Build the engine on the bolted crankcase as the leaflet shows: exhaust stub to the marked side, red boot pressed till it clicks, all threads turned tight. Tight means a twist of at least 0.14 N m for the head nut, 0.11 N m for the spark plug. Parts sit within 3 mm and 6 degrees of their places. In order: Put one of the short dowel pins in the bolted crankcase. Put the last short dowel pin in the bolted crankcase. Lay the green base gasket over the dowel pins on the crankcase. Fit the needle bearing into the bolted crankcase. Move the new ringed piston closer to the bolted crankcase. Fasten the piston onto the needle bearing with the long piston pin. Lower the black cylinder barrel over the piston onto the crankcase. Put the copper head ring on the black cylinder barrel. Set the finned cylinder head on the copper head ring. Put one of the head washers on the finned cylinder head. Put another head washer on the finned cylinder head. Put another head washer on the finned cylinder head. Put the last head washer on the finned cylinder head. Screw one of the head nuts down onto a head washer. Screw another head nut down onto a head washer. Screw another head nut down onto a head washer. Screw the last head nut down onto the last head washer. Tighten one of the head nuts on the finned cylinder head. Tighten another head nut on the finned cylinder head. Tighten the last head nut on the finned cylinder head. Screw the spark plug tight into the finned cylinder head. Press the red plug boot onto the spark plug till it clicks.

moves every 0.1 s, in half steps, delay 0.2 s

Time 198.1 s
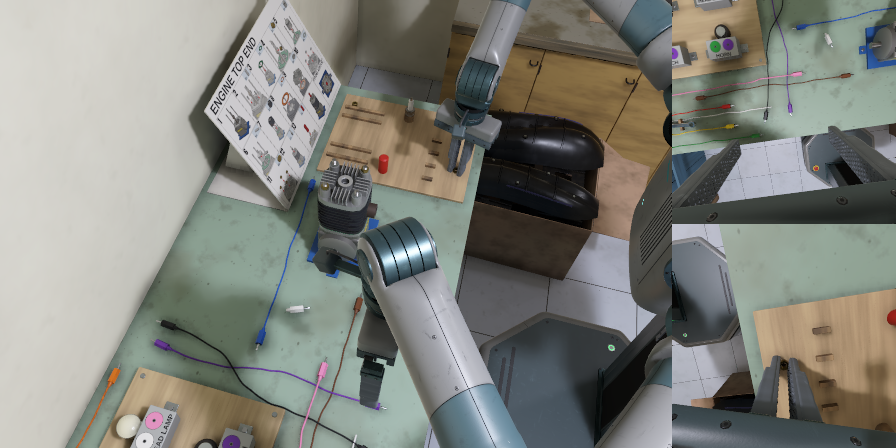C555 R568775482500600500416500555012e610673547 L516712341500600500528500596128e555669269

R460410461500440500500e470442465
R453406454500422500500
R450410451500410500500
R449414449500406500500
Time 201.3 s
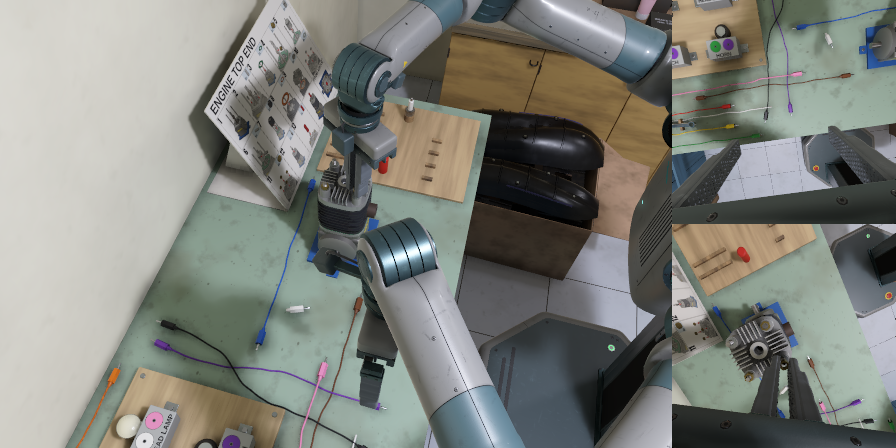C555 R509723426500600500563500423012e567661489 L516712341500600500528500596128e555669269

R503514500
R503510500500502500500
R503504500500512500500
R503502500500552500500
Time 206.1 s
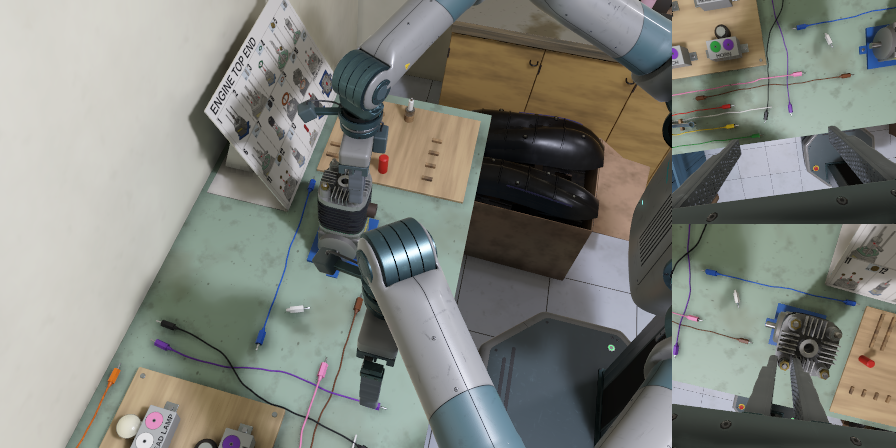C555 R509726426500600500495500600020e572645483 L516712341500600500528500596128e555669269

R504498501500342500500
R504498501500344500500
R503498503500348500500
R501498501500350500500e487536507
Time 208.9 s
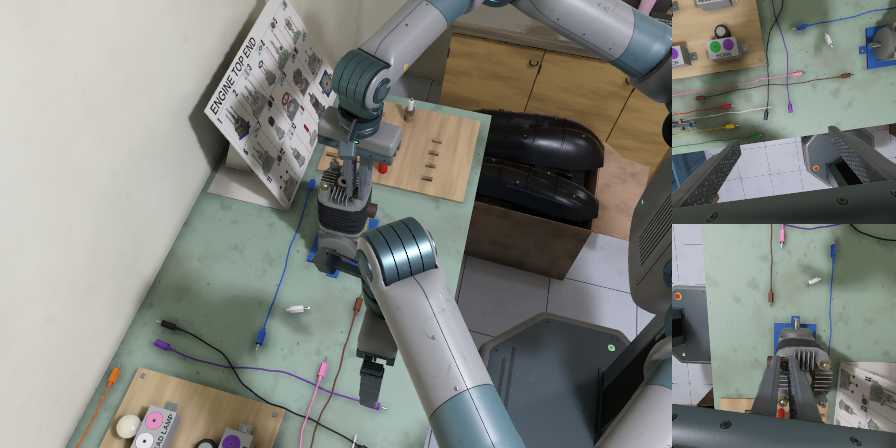C555 R510726426500600500419500559012e570650486 L516712341500600500528500596128e555669269

R501498499500658500500
R501498499501658501500
R503498500501658501500
R503498500501658501500e513460462
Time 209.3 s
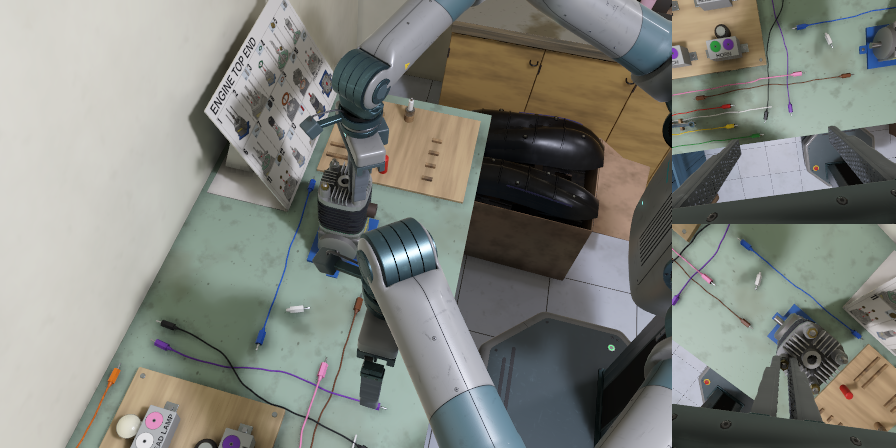C555 R510726426500600500495500600012e572643482 L516712341500600500528500596128e555669269

R503498500500658500500
R503498500500656500500
R503498500500656500500
R503498500500656500500
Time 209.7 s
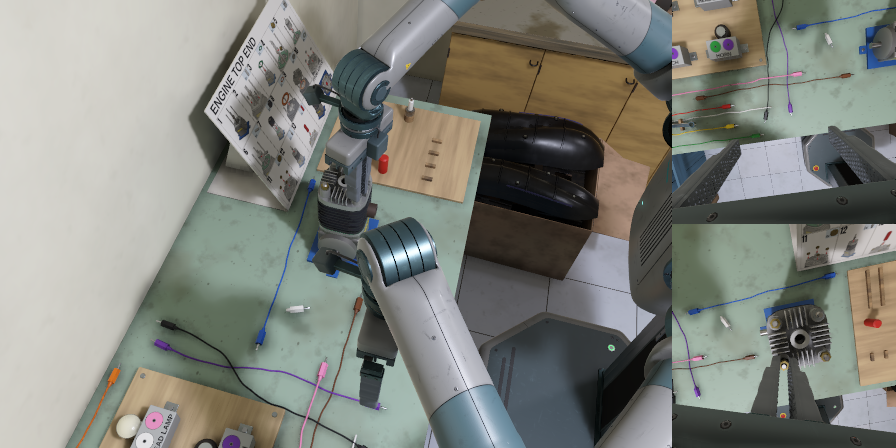C555 R510726426500600500575500566012e575636476 L516712341500600500528500596128e555669269

R503498500500658500500e517464441
R503498500500652500500
R503498500500614500500
hold
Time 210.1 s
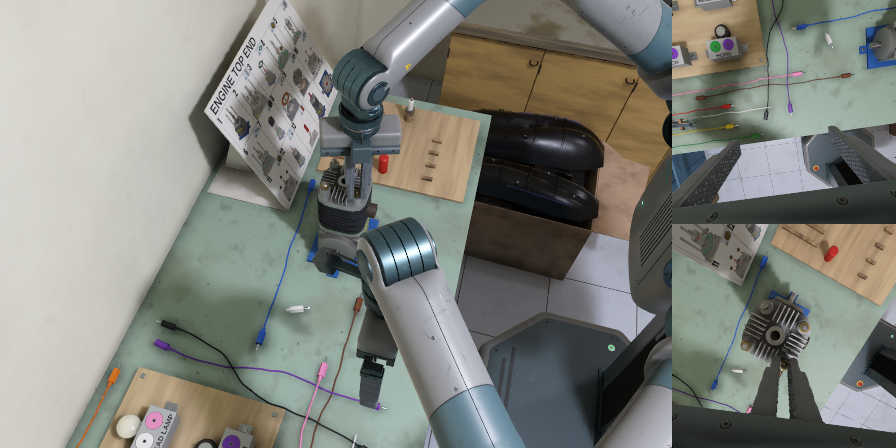C555 R509726426500600499600500494012e577631471 L516712341500600500528500596128e555669269

R504498501501524499500
hold
hold
R504496501500500500500
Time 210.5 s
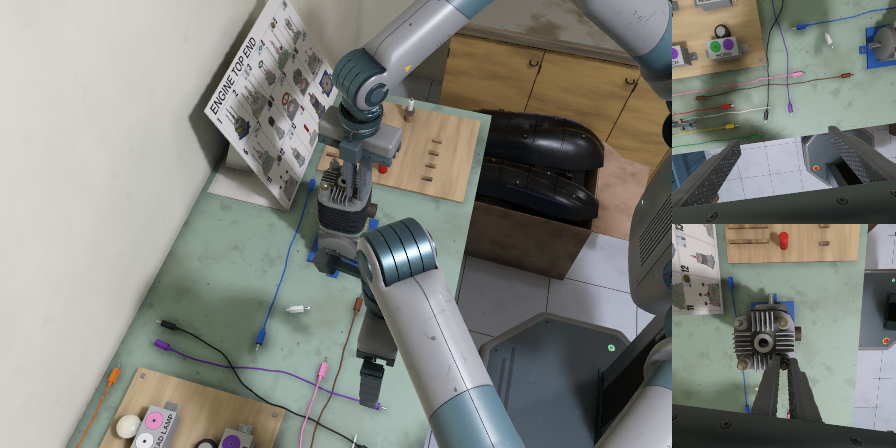C555 R509727426500600500590500456012e579628465 L516712341500600500528500596128e555669269

hold
R504498501500484500510e489516517
R504498501500454500508e480530537
R503498503500416500500e469552562
R501498504500382500500
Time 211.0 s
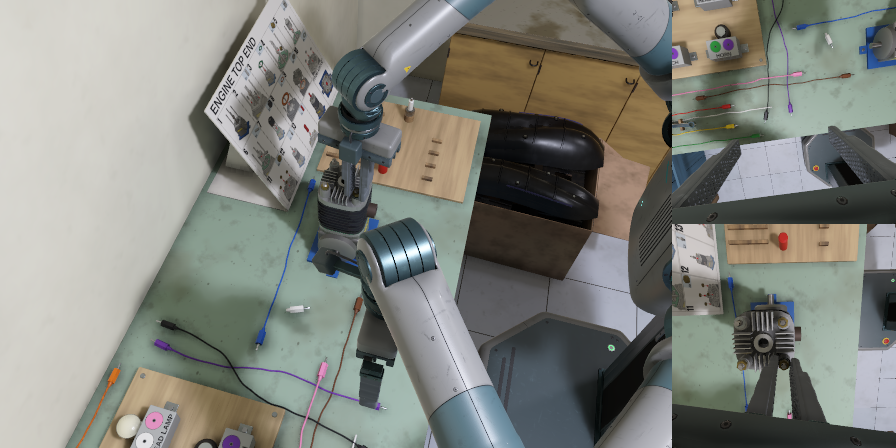C555 R510726425500600500592500460021e579629467 L516712341500600500528500596128e555669269

R500498503500360500500
R501498501500348500500
R503498500500344500500
R504498501499342501500
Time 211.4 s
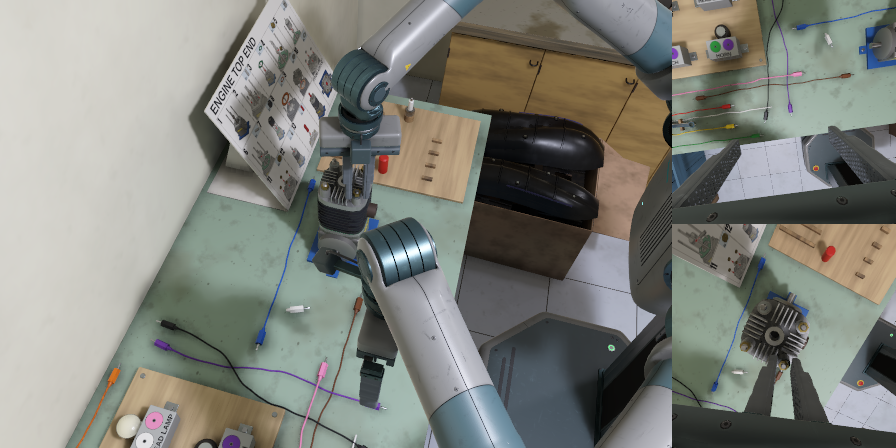C555 R509726426500600500597499524020e575637477 L516712341500600500528500596128e555668269

R503498503499342501500
R503498503499342501500
R501498501500344500500
R503500500500344500500
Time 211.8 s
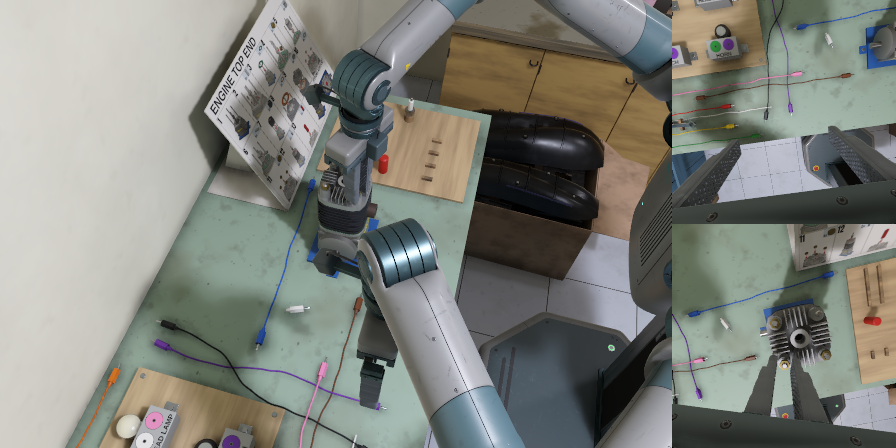C555 R509726426500600500541500591020e572645483 L516712341500600500528500596128e555668269

R503500500500344500500e484540510
R504498501500342500500
R503498503500344500500
R503498503500346500500
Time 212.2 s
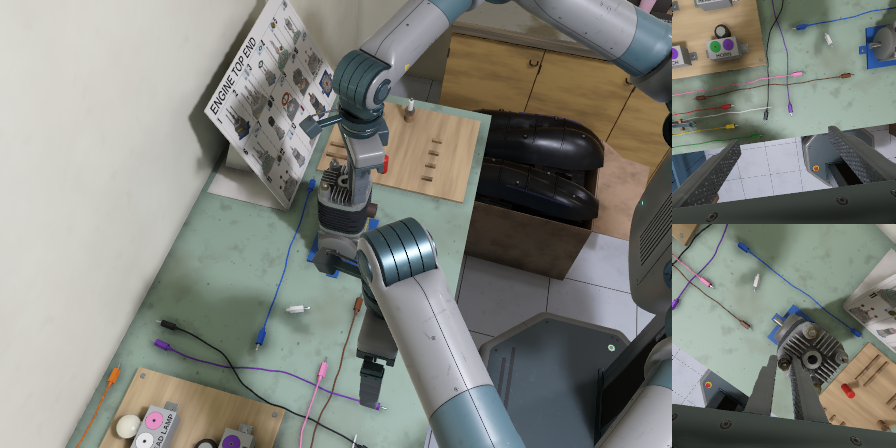C555 R509727426500600500455500589020e570651486 L516712341500600500528500596128e555669269

R501500501500348500500
R501498501500348500500
R503498500500350500500e490528501
R504498501500356500500e494516500
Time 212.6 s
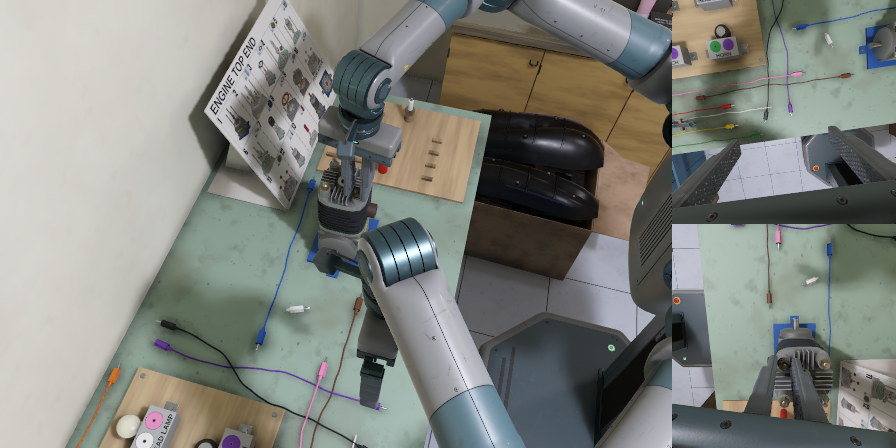C555 R509726426500600500403500522020e568657488 L516712341500600500528500596128e555669269

R504498501500360500500
R504498501500358500500
R503498500500354500500e493526501
R501498501500352500500
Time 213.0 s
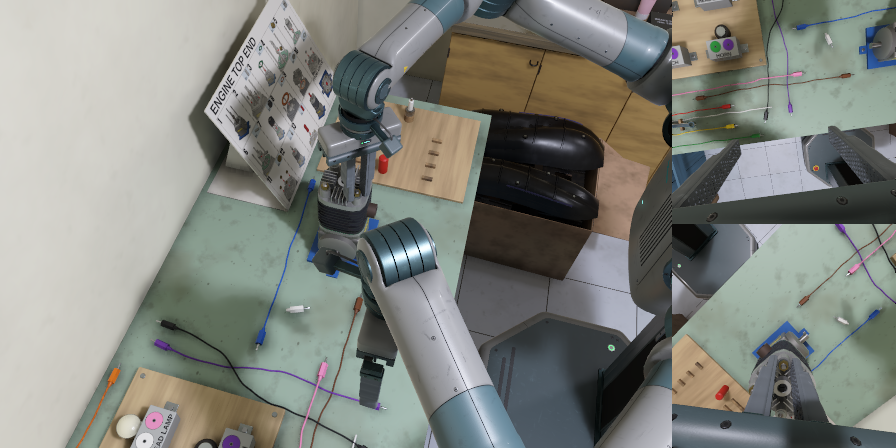C555 R510726426500600500417500444020e567660489 L516712341500600500528500596128e555669269

R503498503500352500500
R503498503500384500500
R503498503500432500480
R503498500500494500500
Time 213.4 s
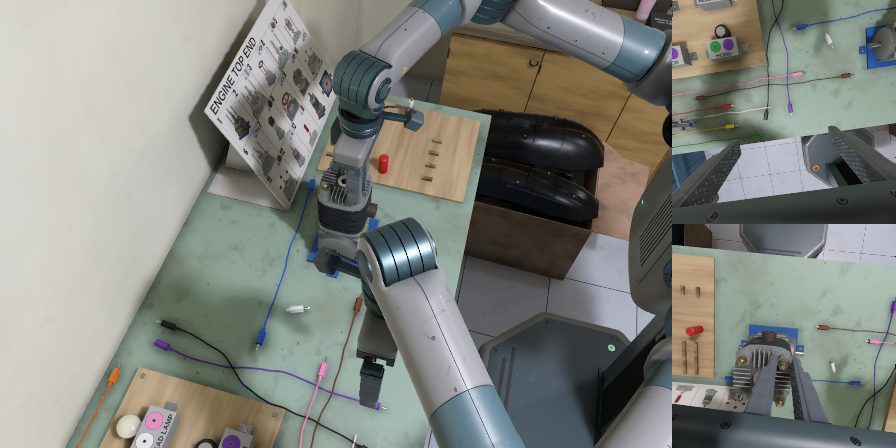C555 R509726426500600500486500401020e566664490 L516712341500600500528500596128e555669269

R503498500500548500500
R503498500500592500500e503482492
R503498500500622500500
R503498500500640500500
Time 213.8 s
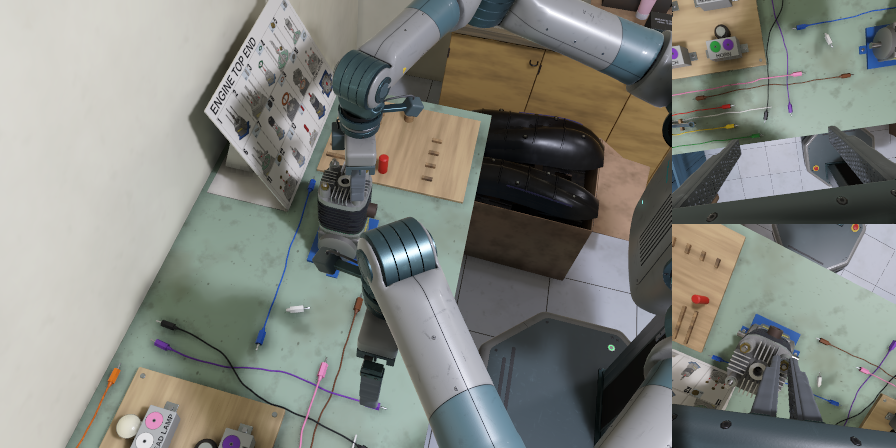C555 R509726426500600500490500401012e566663490 L516712341500600500528500596128e555669269

R503498500500646500500
R503498500500650500500
R503498500500650500500e506472489
R503498500500650500500
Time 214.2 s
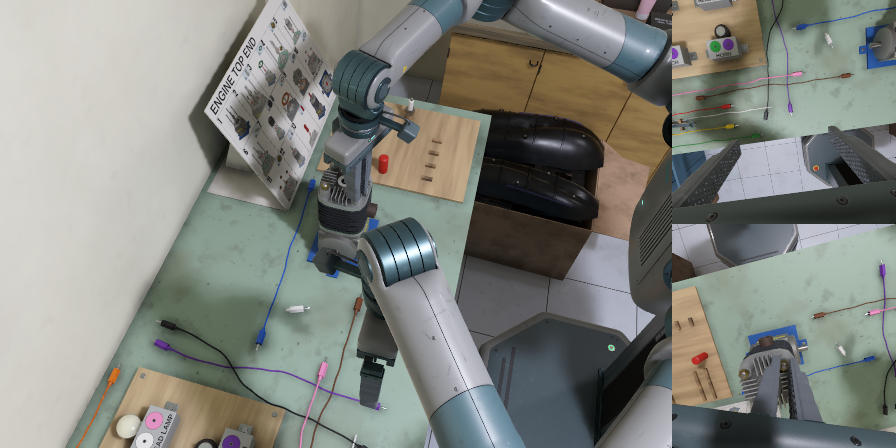C555 R509726426500600500423500436012e567659489 L516712341500600500528500596128e555669269

R503498500501650501500
R503498500501650501500
R503498500500654500500
R503498500500656500500e510468482
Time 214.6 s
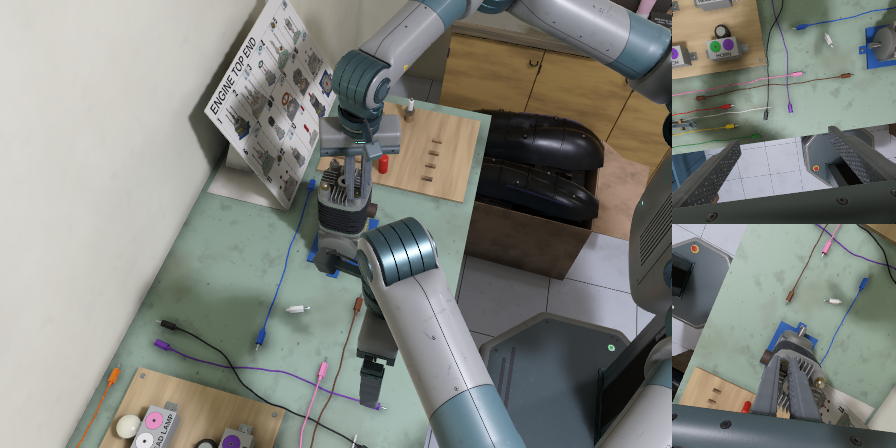C555 R509727426500600500401500516012e569654487 L516712341500600500528500596128e555668269

R503498500500658500500
R503498500500656500500
R503498500500656500500
R503498500501658501500
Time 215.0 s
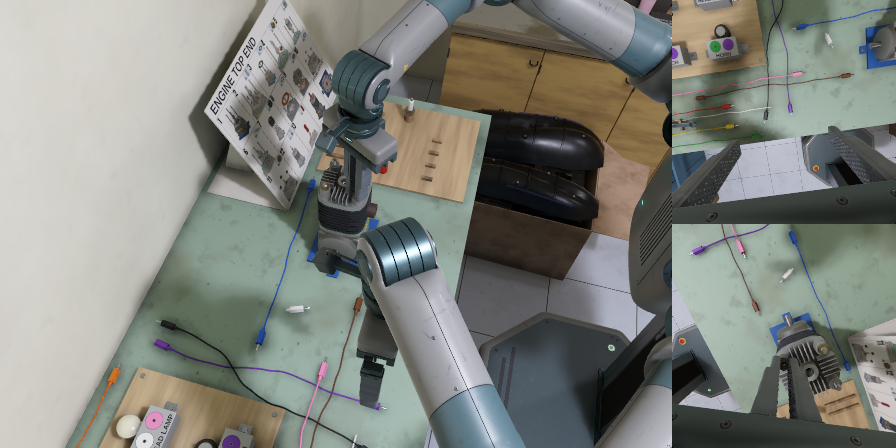C555 R509727426500600500450500587012e571648484 L516712341500600500528500596128e555669269

R503498500501658501500e513460467
R503498500501658501500
R503498500500658500500
R503498500500658500500
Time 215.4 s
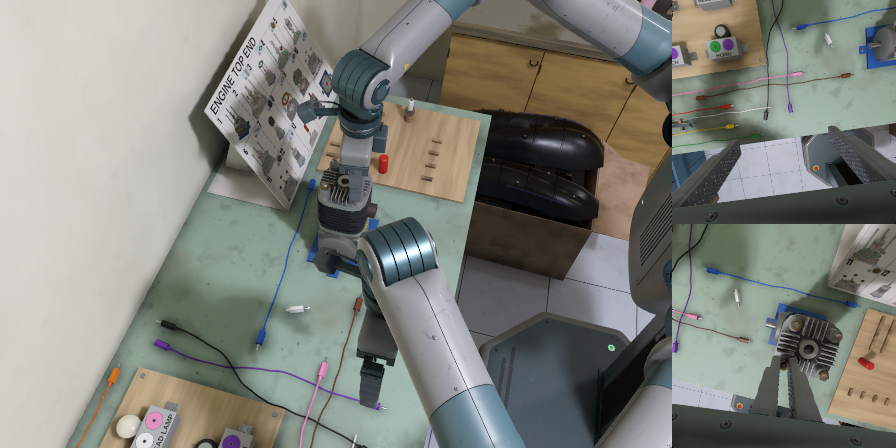C555 R509727426500600500537500593012e573641480 L516712341500600500528500596128e555669269

R503498500500658500500
R503498500500656500500e515460450
R503498500500656500500
R503498500500638500500
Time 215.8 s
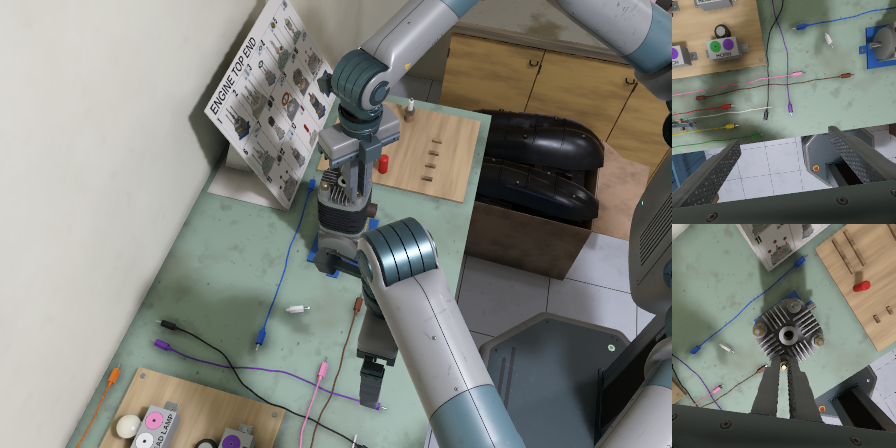C555 R509727426500600500596500529012e576635475 L516712341500600500528500596128e555669269

R503498500501594501500
hold
hold
hold
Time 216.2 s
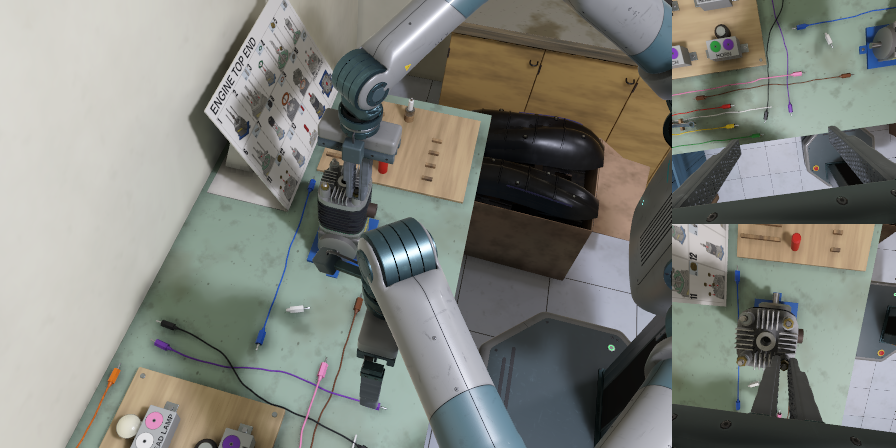C555 R509727426500600500591500459012e578630468 L516712341500600500528500596128e555669269

hold
R503498500500466500510
R503498500500430500508
R503498500500390500500
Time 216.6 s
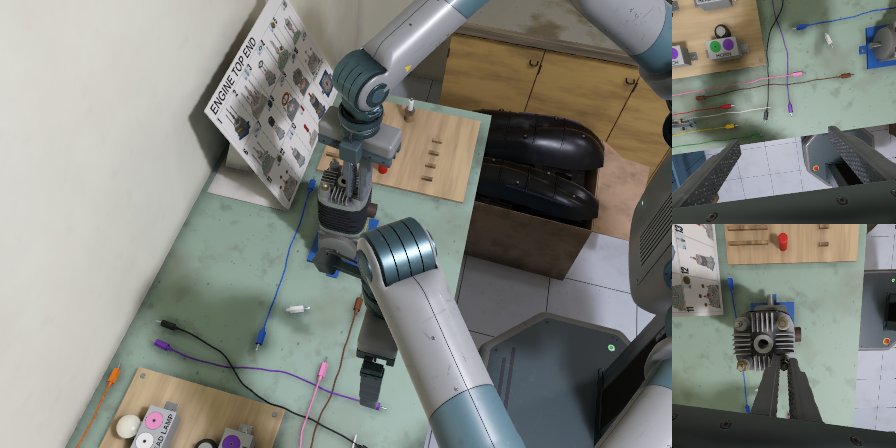C555 R509727426500600500590500456012e578630468 L516712341500600500528500596128e555668269

R503498503500364500500
R503498503500350500500
R503498503500344500500
R503498503500344500500
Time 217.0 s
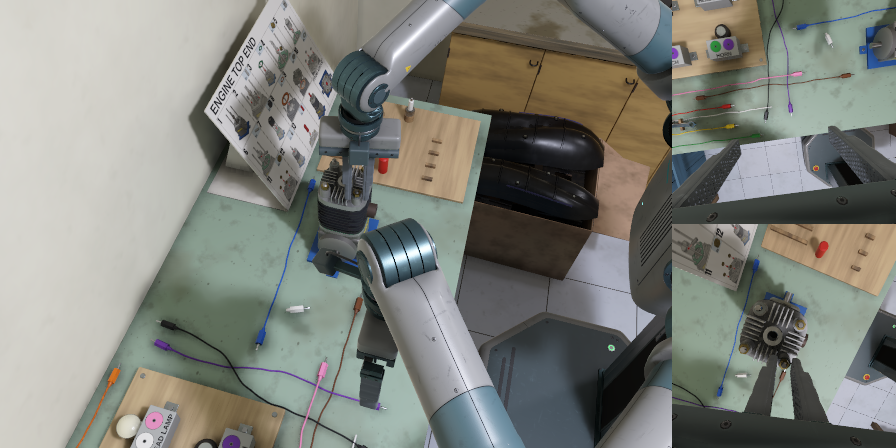C555 R509727426500600500599500516020e575635475 L516712341500600500528500596128e555668269

R503498500500342500500
R501498501500342500500e482546527
R501498501500342500500
R503498503500344500500
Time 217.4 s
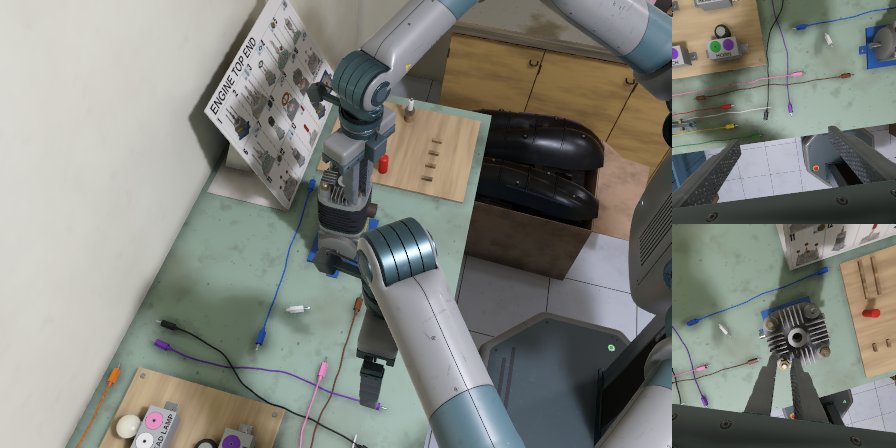C555 R509727426500600500549500587020e572642481 L516712341500600500528500596128e555668269

R504498501499344499500
R504498501499344499500e486542517
R503500500499342499500
R503498500500344500500
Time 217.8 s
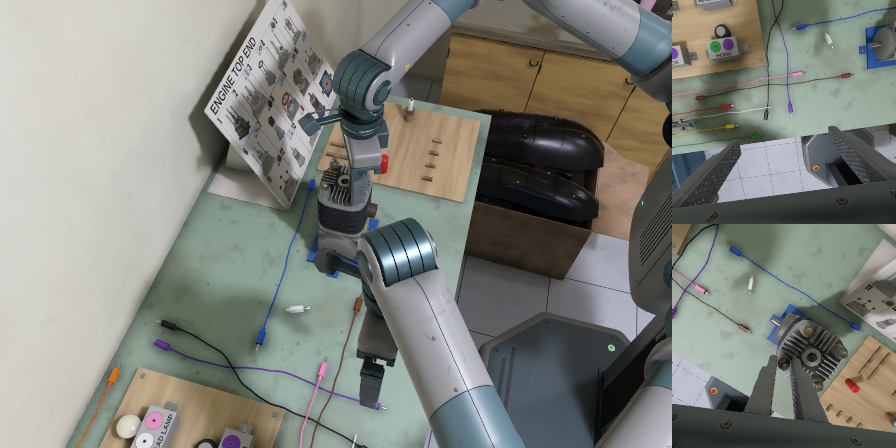C555 R509727426500600500463500593020e570649485 L516712341500600500528500596128e555669269

R501498501500346500500
R503498503500350500500
R503498503500350500500e490532507
R504498501500350500500
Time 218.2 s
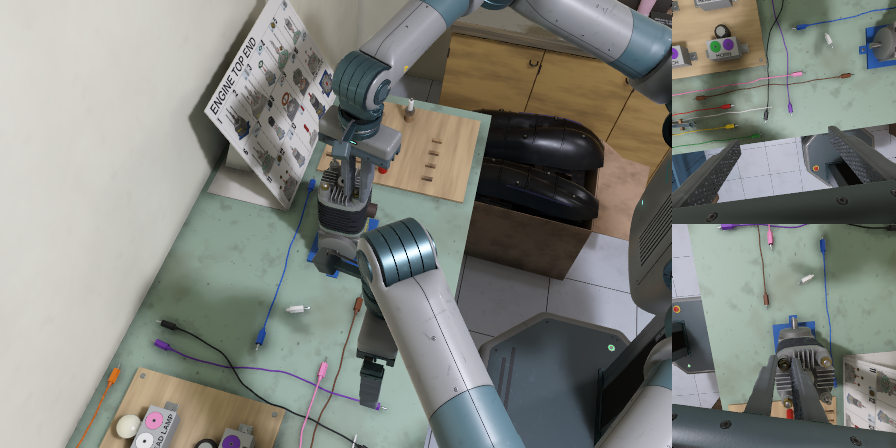C555 R509727426500600500405500530020e568655487 L516712341500600500528500596128e555669269

R504498501500350500500
R503498500500350500500
R503500500500350500500
R501498501500350500500e492528500
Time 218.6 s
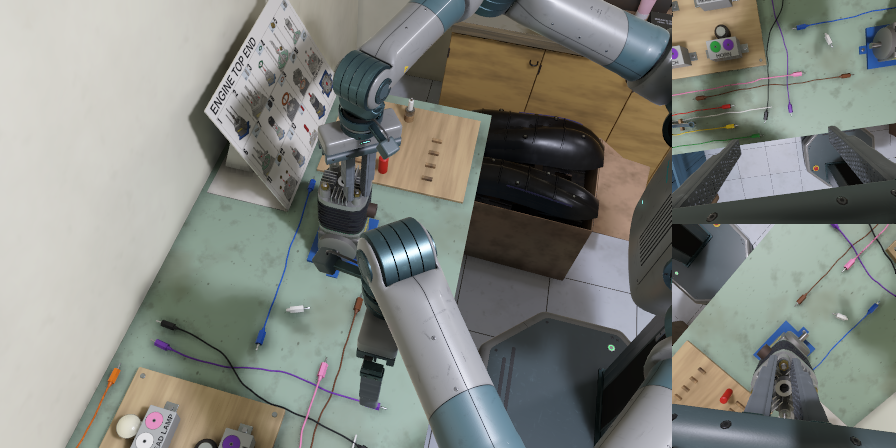C555 R510727426500600500415500448020e567660489 L516712341500600500528500596128e555669269

R504500501500350500500
R503498503500376500500
R504498501500422500500
R503498503500476500480
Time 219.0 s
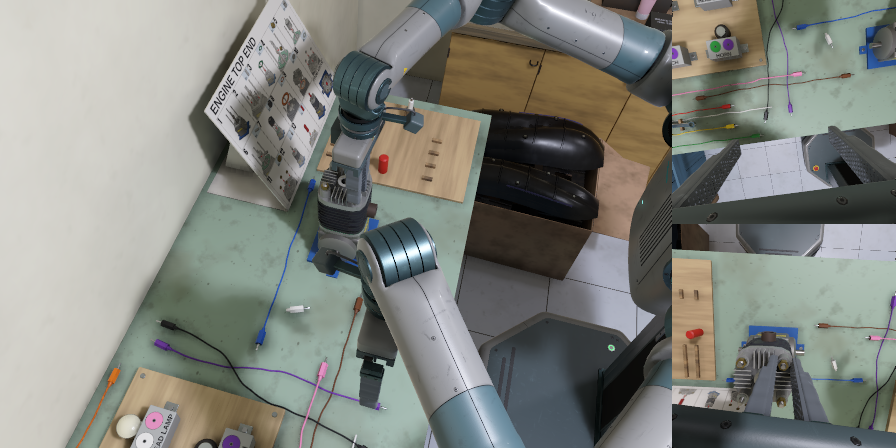C555 R509727426500600500483500401020e566664490 L516712341500600500528500596128e555669269

R501498501500522500500
R501498501500566500500
R503498500500604500500e503482492
R503498500500630500500
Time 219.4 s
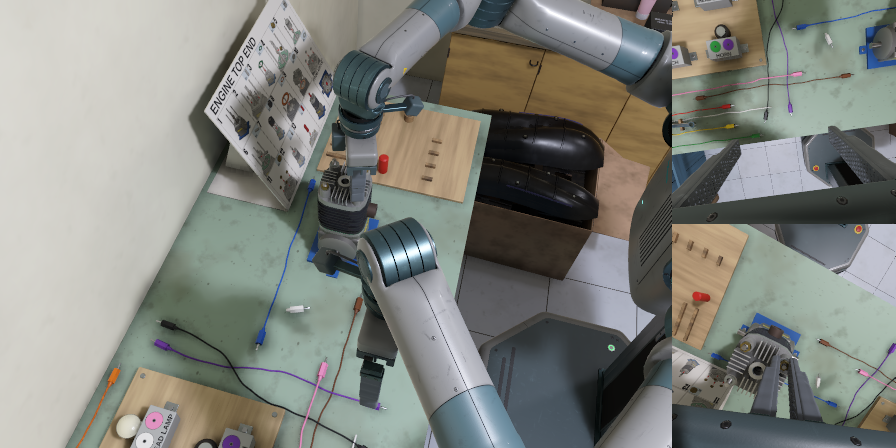C555 R509727426500600500497500400012e566664490 L516712341500600500528500596128e555669269

R503498500500644500500
R503498500500648500500
R503498500500650500500
R503498500500650500500e506472489
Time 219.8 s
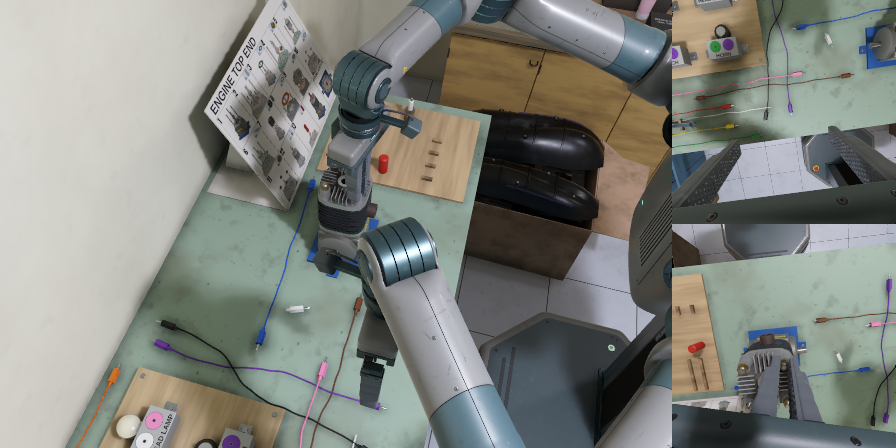C555 R509727426500600500432500427012e567660489 L516712341500600500528500596128e555669269

R503498500500650500500
R503498500500650500500
R503498500500650500500
R503498500500650500500e508470483
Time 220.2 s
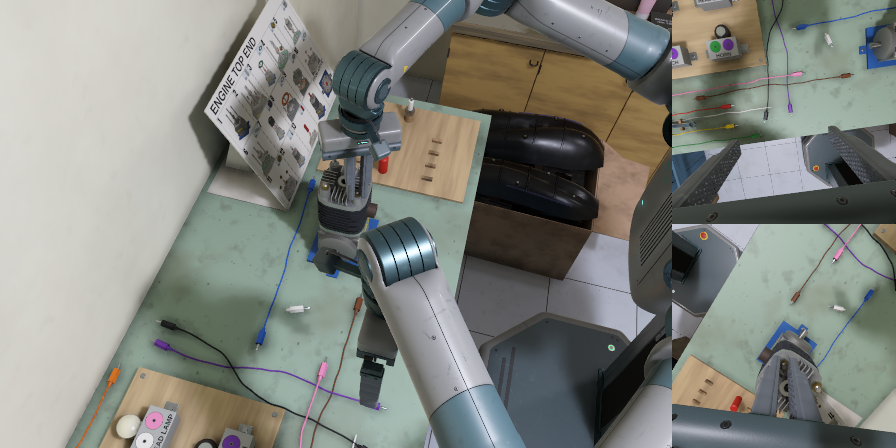C555 R509727426500600500400500503012e568655488 L516712341500600500528500596128e555668269

R503498500500652500500
R503498500500654500500
R503498500500656500500
R503498500500658500500
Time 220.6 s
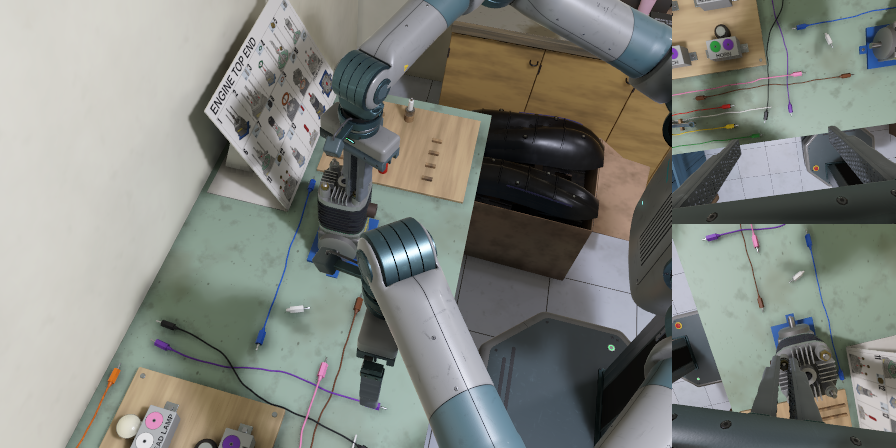C555 R509727426500600500437500578012e570650486 L516712341500600500528500596128e555669269

R503498500500658500500e510462470
R503498500500658500500
R503498500500658500500
R503498500500658500500
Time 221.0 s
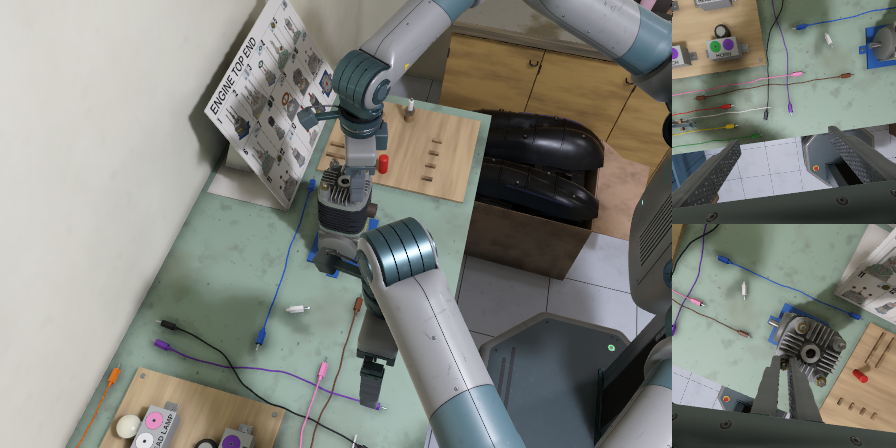C555 R509727426500600500510500599012e572645483 L516712341500600500528500596128e555669269

R503498500500658500500
R503498500500656500500e514460452
R503498500500656500500
R503498500500648500500
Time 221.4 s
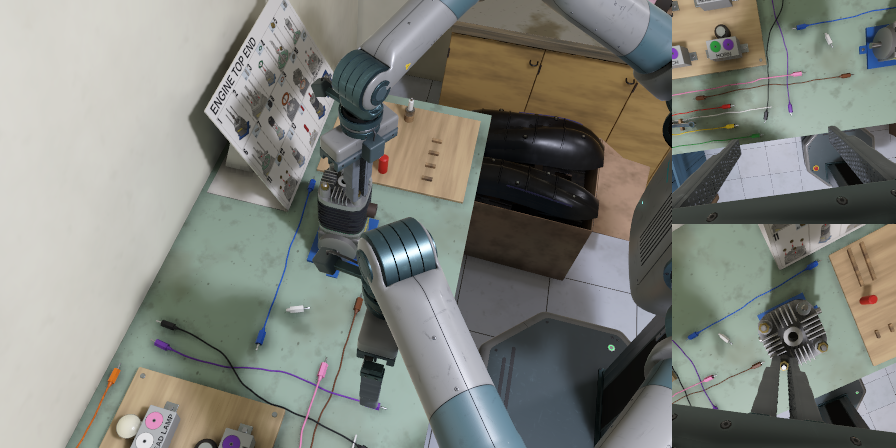C555 R509727426500600500590500544012e575636477 L516712341500600500528500596128e555669269

R503498500500608500500
R503498500500560500500
hold
hold
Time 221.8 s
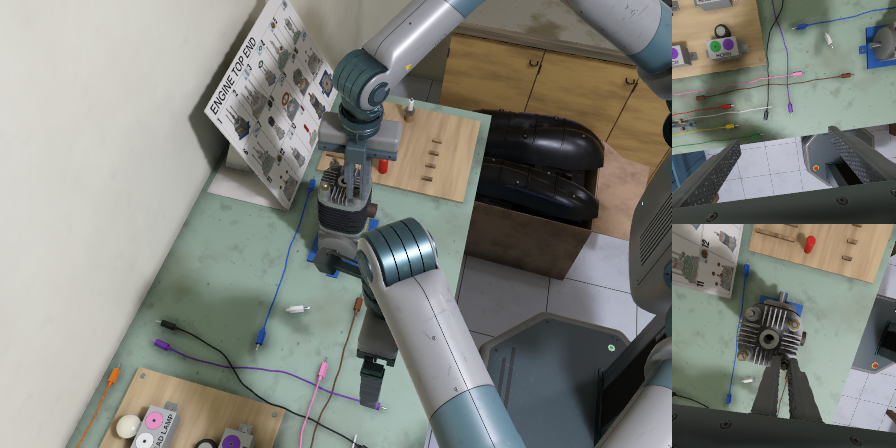C555 R509727426500600500597500474012e577631471 L516712341500600500528500596128e555669269

hold
hold
R503498500500500500510
R503498500500498500508
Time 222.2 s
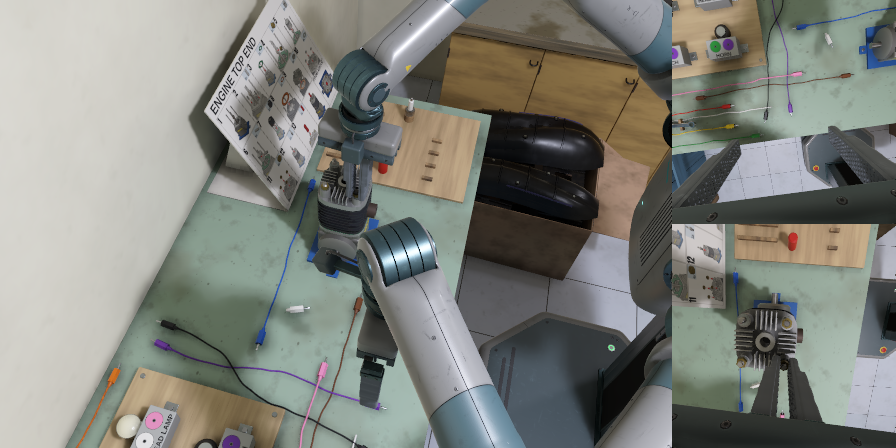C555 R509727426500600500594500465012e578631470 L516712341500600500528500596128e555669269

hold
hold
R503488503500500500500
R504474504
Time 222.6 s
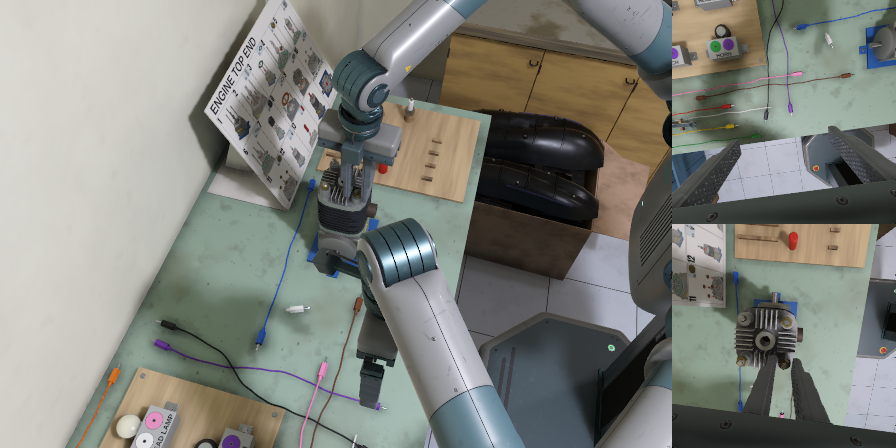C555 R509727425500600500594500465022e578631470 L516712341500600500528500596128e555669269

R504460518500496500500
R504456547500486500500
R506462582500466500500e509510576
R506476619500440500500e509528613
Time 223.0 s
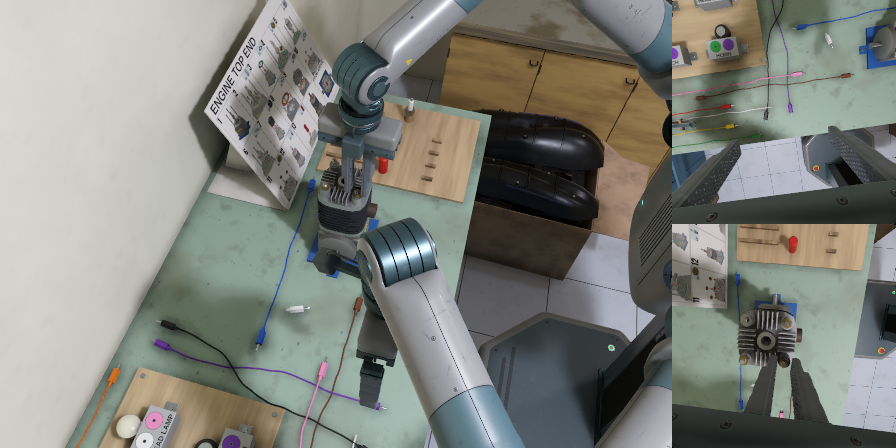C555 R510722428500600500594500467020e579629472 L516712341500600500528500596128e555669269

R506494636500418500500e511540629
R506508639500406500500
R506518630500400500500
R508526623500396500500
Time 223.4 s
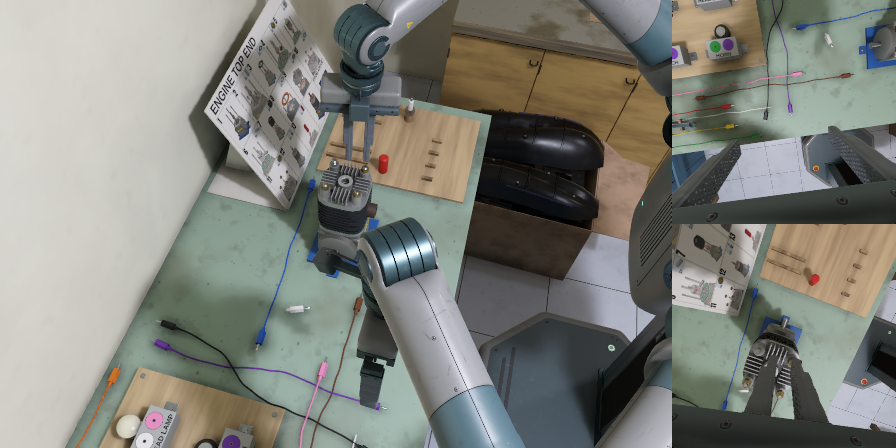C555 R510720448500600500600500506020e582633491 L516712341500600500528500596128e555669269

R508532620500394500500
R506538622501394501500
R506544622501396501504
R506548619500396500500
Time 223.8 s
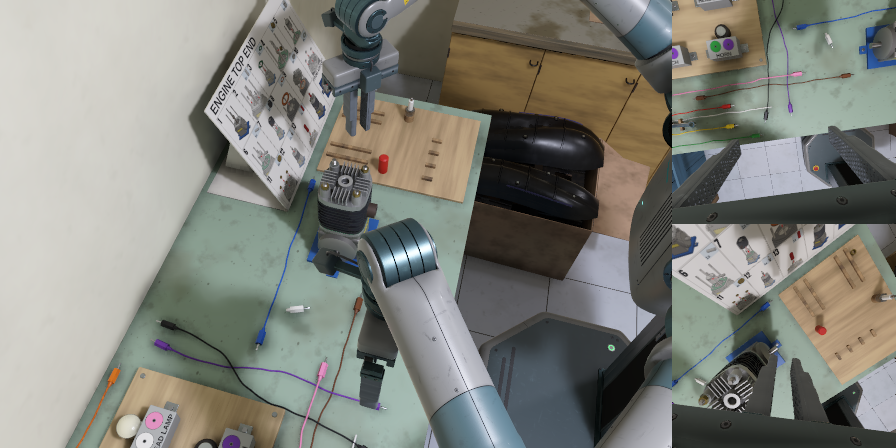C555 R511725468500600500579500561020e585642509 L516712341500600500528500596128e555669269

R508552615500396500500e517560568
R506556613500396500500e517562562
R506558610501394501500
R506562610501394501500
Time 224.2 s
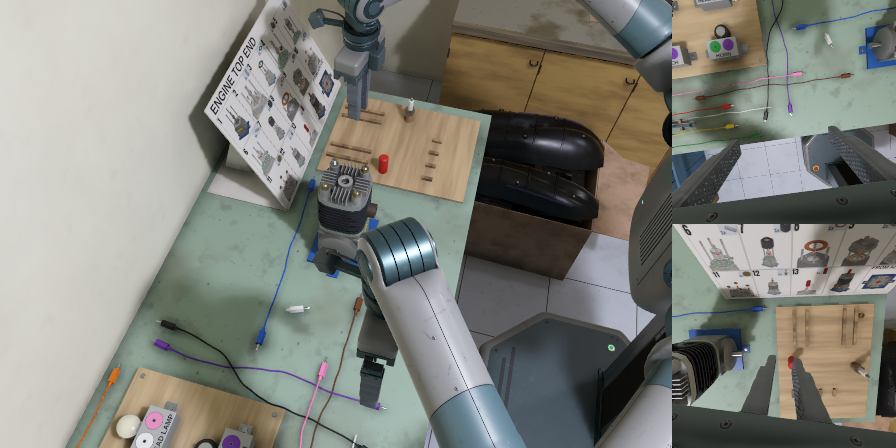C555 R511733487500600499531500595024e589652521 L516712341500600500528500596128e555669269

R505566609501394501500
R506570607500396500500
R505572603500396500500
R506574602500396500500
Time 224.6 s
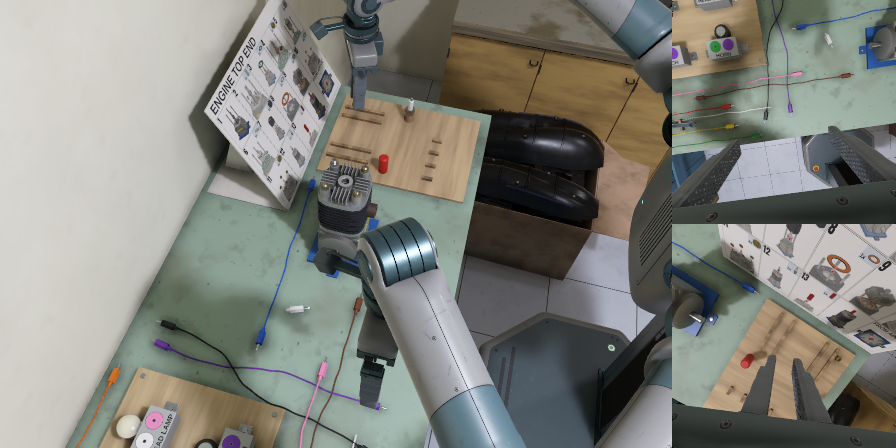C555 R512744505500600500472500596024e592663531 L516712341500600500528500596128e555669269

R506578599501396501500e510564530
R506586602501396501500e507564524
R506590599501404501500
R506592593501418501500
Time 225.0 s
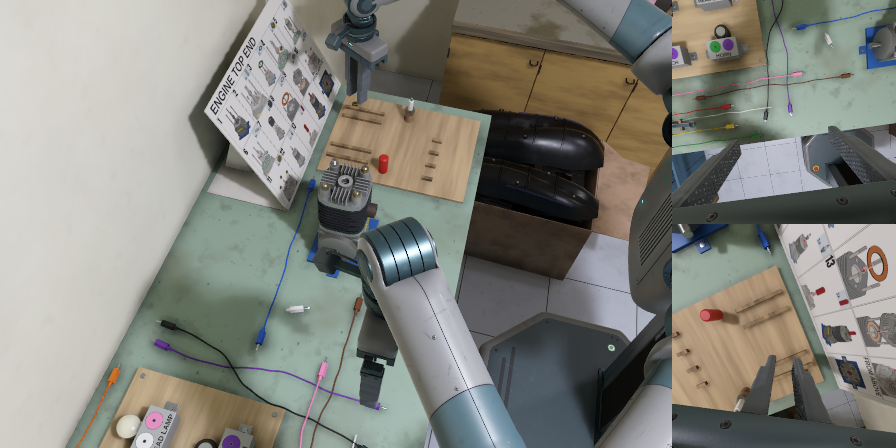C555 R512757522500600500423500564024e595673537 L516712341500600500528500596128e555669269

R505582575500440500500
R503564554
R503542531
R503520514501496501500
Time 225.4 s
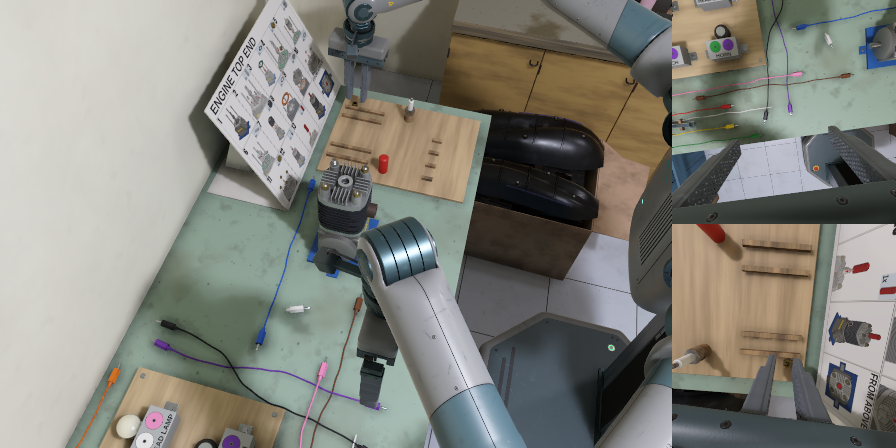C555 R513772535501600499405501530024e596684539 L516712341500600500528500596128e555669269

hold
hold
R501498499
hold
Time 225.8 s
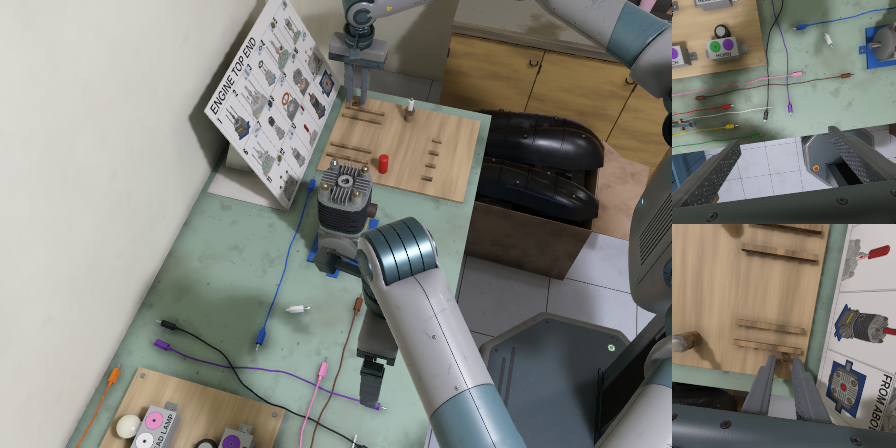C555 R513774537500600500404500528024e596685539 L516712341500600500528500596128e555669269

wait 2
R500500500500500500495
R500504500500502500500
R500510500
R500512500
